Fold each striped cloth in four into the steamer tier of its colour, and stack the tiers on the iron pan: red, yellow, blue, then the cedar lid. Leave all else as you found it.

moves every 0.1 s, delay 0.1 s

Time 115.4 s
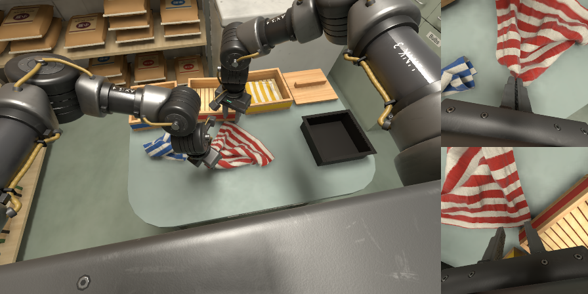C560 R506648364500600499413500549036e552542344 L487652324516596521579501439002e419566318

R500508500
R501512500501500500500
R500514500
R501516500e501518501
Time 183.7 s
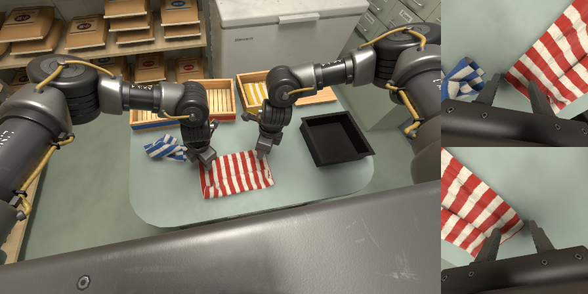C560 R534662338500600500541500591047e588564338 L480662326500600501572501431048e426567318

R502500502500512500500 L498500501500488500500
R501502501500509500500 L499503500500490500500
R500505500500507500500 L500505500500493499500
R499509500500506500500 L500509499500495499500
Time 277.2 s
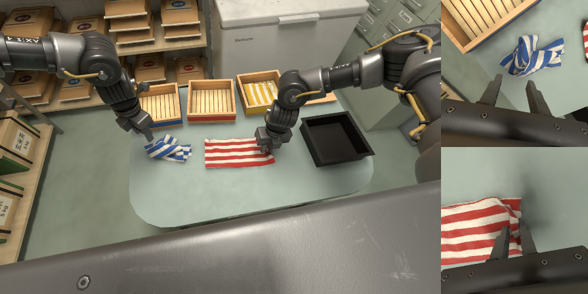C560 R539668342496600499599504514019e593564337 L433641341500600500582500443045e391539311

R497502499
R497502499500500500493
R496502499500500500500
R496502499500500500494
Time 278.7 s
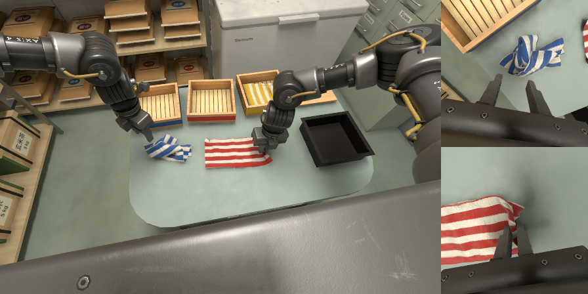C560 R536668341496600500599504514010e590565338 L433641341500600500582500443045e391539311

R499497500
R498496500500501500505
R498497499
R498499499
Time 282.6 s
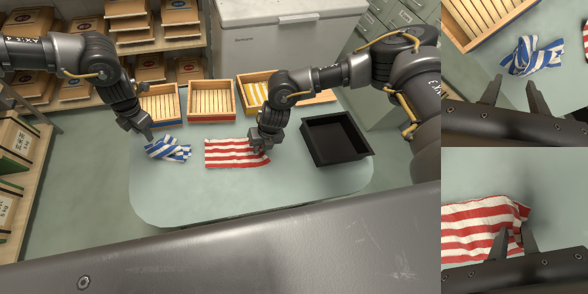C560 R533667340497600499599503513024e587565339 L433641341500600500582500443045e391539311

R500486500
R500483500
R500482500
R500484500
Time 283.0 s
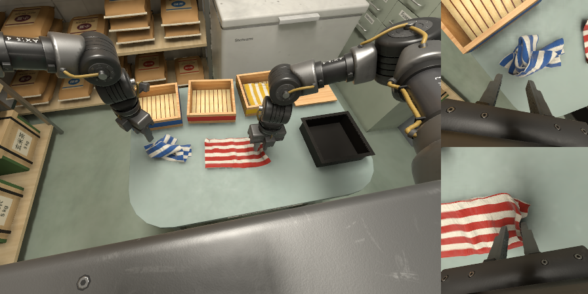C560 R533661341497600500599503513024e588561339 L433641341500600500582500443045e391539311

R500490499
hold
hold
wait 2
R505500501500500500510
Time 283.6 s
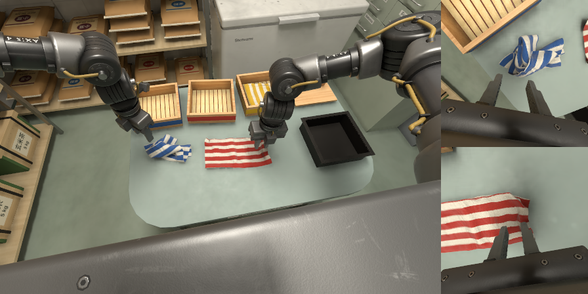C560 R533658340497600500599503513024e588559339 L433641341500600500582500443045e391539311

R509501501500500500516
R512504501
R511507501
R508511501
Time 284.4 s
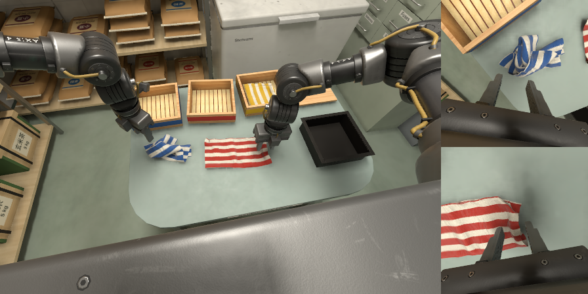C560 R538664341497600499599503513040e592564337 L433641341500600500582500443045e391539311

R500507500
R500504500
hold
hold
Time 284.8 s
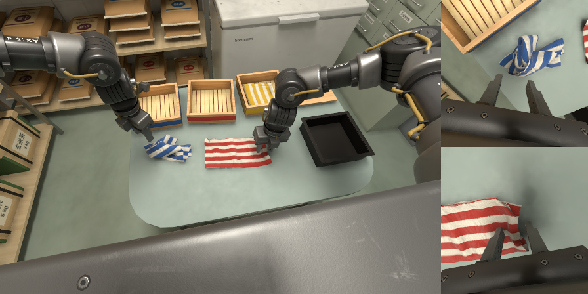C560 R537667341497600499599503513040e591565337 L433641341500600500582500443045e391539311

hold
R500500499
R500501500
R500502500
R500503500
hold
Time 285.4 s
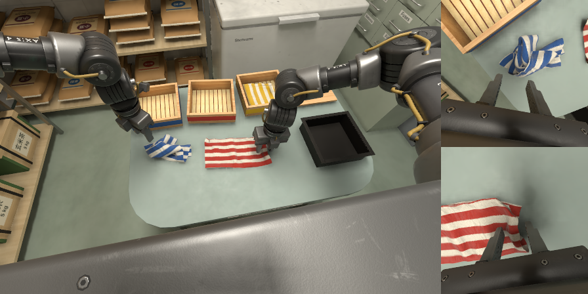C560 R537667341497600499599503513040e591565337 L433641341500600500582500443045e391539311

R500502500
R500502500
R500503500
R499503500500500500495
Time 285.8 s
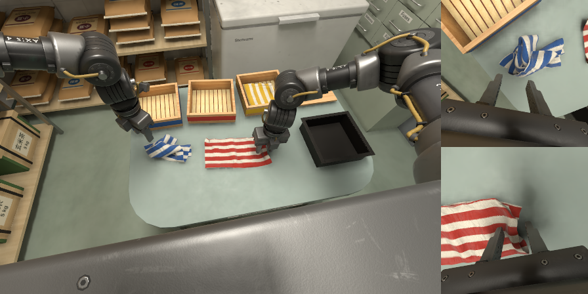C560 R537668341497600499599503513040e591566337 L433641341500600500582500443045e391539311

R498503499
R497503499500500500491
R498502499
R498502499500501500495
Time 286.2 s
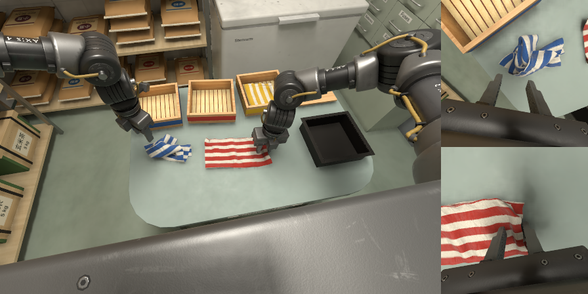C560 R537668341496600500599504513030e591566337 L433641341500600500582500443045e391539311

R497502499
R497502499500500500493
R497502499
R498502499499500499496
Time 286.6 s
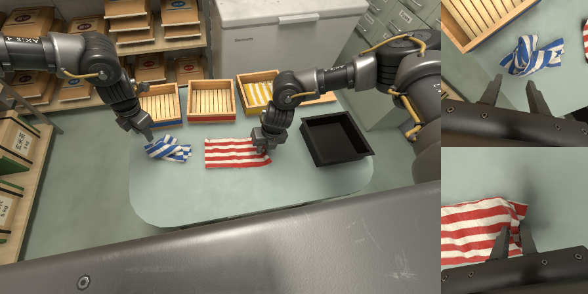C560 R535668341496600500599504513018e590567337 L433641341500600500582500443045e391539311

R497502499
hold
R499502499500500500500
hold
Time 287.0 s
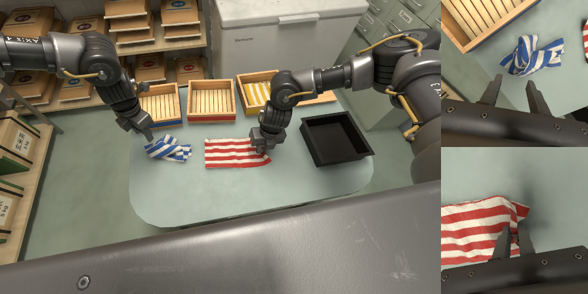C560 R534668341496600499599504513014e589567338 L433641341500600500582500443045e391539311

hold
R500500500
R500498500
R499497500
R499495499500500500497
R499495499
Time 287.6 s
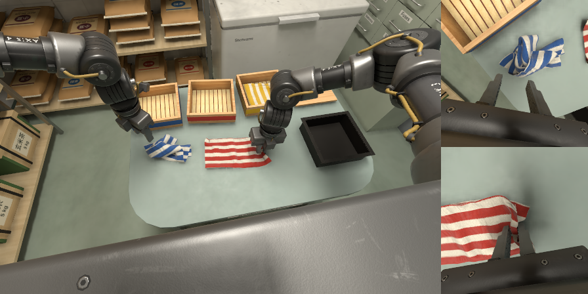C560 R534667341496600499599504513015e589566338 L433641341500600500582500443045e391539311

R499495500
R499497500
hold
hold
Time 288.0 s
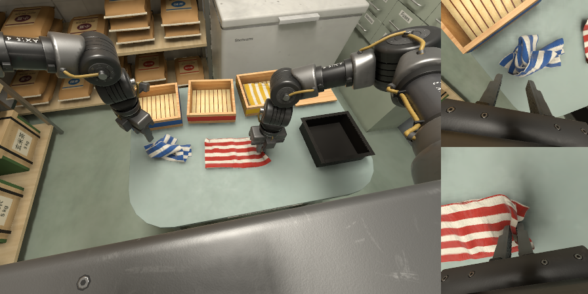C560 R534666341496600499599504513012e589565338 L433641341500600500582500443045e391539311

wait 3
R500500500500500500496
R499500500
R499500500501500500500
R499500499501500500490
R499500499
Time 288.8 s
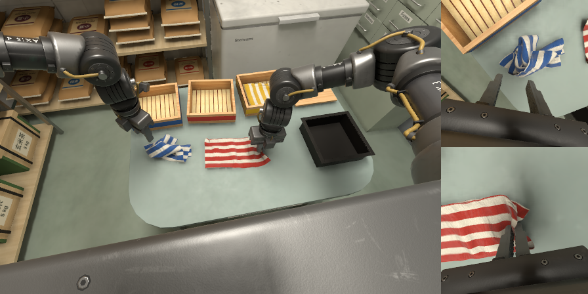C560 R534666341496600500599504513003e589565338 L433641341500600500582500443045e391539311

hold
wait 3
R498494501500498500500
R495488503500496499500
R492482505500495499500
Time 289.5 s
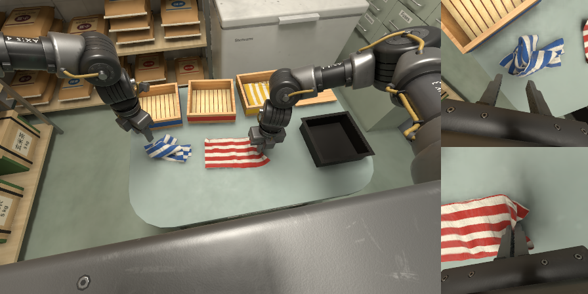C560 R533665341496600500599504514003e588564338 L433641341500600500582500443045e391539311

R491480505500494499500
R490477505500493499500
R490476505500493499500
R489475506500493498500
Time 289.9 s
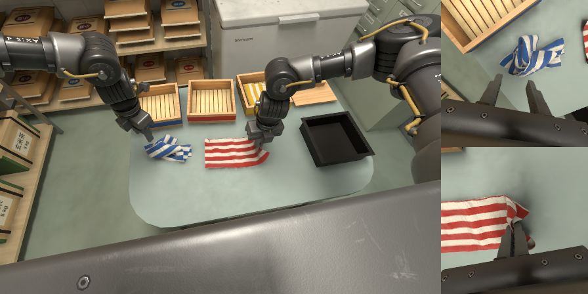C560 R530657343498600500597502522003e585559340 L433641341500600500582500443045e391539311

R489476506500493498500
R490477506500493499500e487481505
R491479505500494499500e489482504
R493482504499495499500e491483503
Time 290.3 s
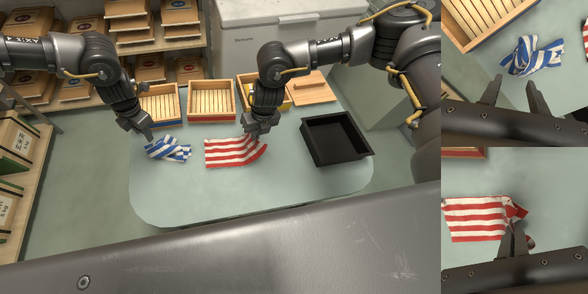C560 R526648345499600500595501531003e580552342 L433641341500600500582500443045e391539311

R494486503500496499500e493490502
Re496495501
R499497500500499500500
hold
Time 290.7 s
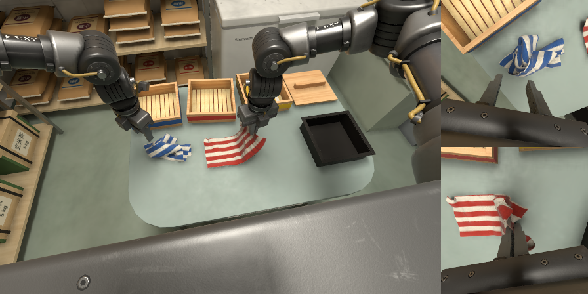C560 R524642346500600500594500535003e578548343 L433640341500600500582500443045e391538311

hold
hold
hold
R498494502500499500500
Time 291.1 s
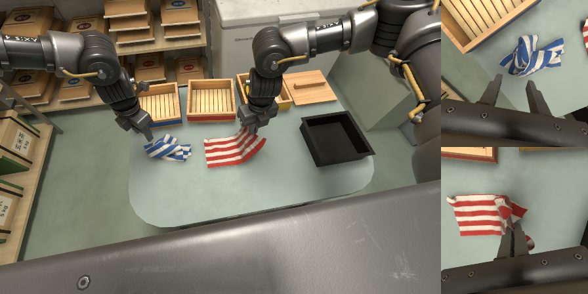C560 R524643346500600500594500535003e578548343 L433640341500600500582500443045e391539311

R496487503
R493480505500498500500
R493477505500497500500
R492474505500497500500e494474501
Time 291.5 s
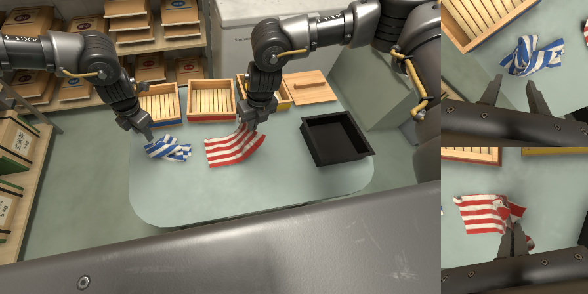C560 R522637347500600499593500537003e577544343 L433640341500600500582500443045e391539311

R491472505500497500500e491468500
R491469506500497500500e490467499
R491470506500497500500
R491469508500497500500e493473497
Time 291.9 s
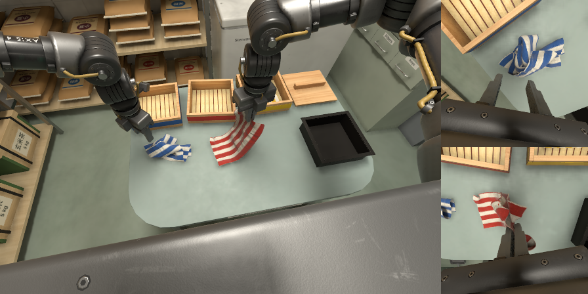C560 R519626350500600500591500541003e574533343 L433641341500600500582500443045e391539311

R491470508500497500500e491469496
R492469509e491469495
R493470509500498500500e494474495
R494473509
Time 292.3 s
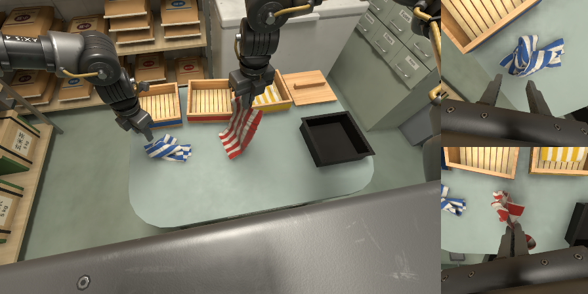C560 R516614353500600500590500544003e571523341 L433641341500600500582500443045e391539311

R495475511
R497477512
R498478514500501500500
R497477515501503500500e493482495
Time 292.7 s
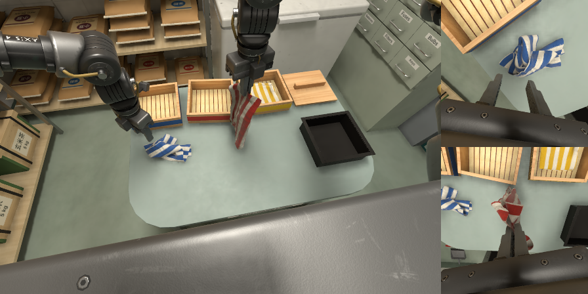C560 R514605357500600500590500544003e570517339 L433641341500600500582500443045e391539311

R497477517501505500500e490477493
R496478518501506500500e489478493
R496479520500507500500
R496481520500507500500
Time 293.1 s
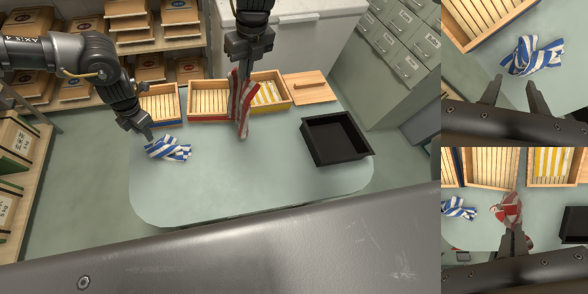C560 R513597364500600500593500537003e566510337 L433641341500600500582500443045e391539311

R497484520500508500500
R497489520500507500500 L500500500
R497493519500507500500
R496496518501506500500
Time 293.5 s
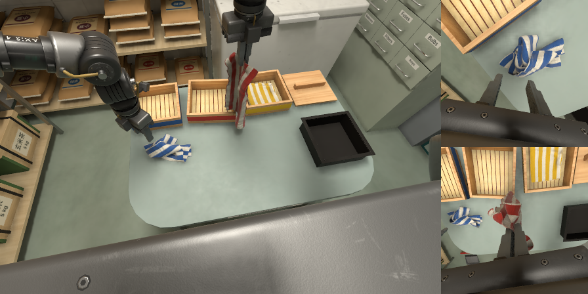C560 R512592372500600500596500528003e561509337 L433641341500600500582500443045e391539311

R496498517501505500500
R496500517502505500500
R496500518503505500500
R495500519504506500500
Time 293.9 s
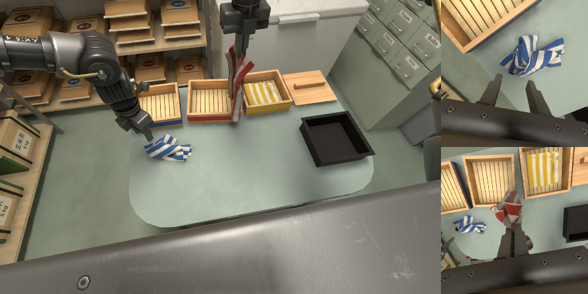C560 R510592378500600502598500522003e556510337 L433641341500600500582500443045e391539311

R495499520504505501500
R494500519504505501500
R494500519505505501500
R495500518505505500500
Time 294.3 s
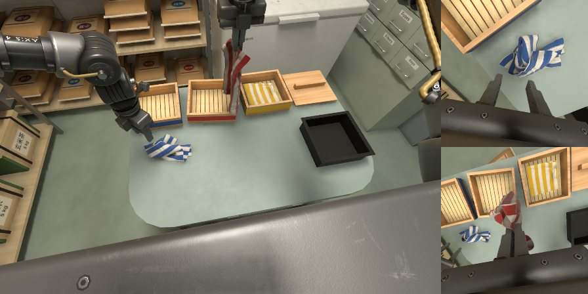C560 R508592386499600507599500515003e552512338 L433641341500600500582500443045e391539311

R495500517505505500500
R495500516505505501500
R495499515505505501500
R496499514504504501500
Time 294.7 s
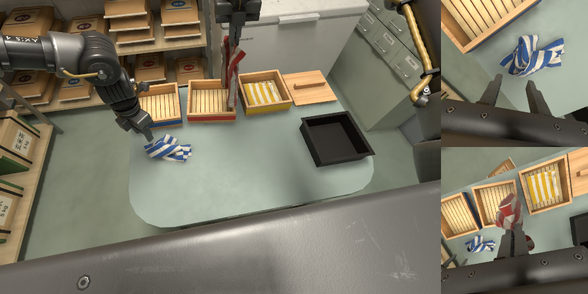C560 R506592391499599512600500509003e549513338 L433641341500600500582500443045e391539311

R496500512504503500500
R497500510503502500500
R497500508503502500500
hold
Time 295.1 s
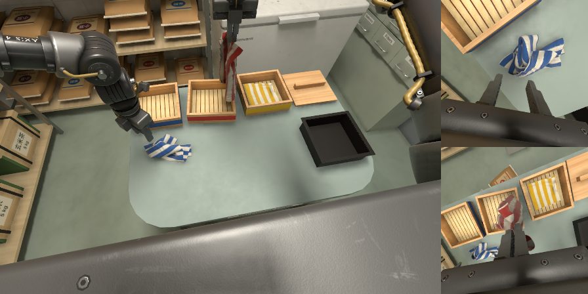C560 R505592396499599517600500505003e546515338 L433641341500600500582500443045e391539311

hold
hold
hold
hold
